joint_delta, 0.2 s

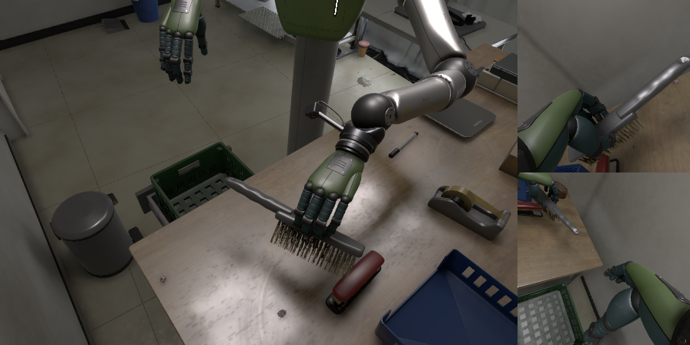R joints 98 48 -81 112 69 -82 58, 548 -158 1154, 0 0 -100, 99 11 0, 96, tips 15 -12 123, 21 106 124, 4 106 125, -13 107 122, -28 104 102. L joints 62 30 -52 74 36 -44 25, 784 176 1041, 43 -9 -90, -87 23 -44, 30, tips 16 -24 124, 21 -69 125, 5 -68 125, -12 -67 122, -28 -65 109. Camera 1133 217 1551, -62 -24 -74, -36 93 0

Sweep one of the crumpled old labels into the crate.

R500501500500500501500500 L498420523400351566572485t501461484i499524492m500512496r500507498l500500500
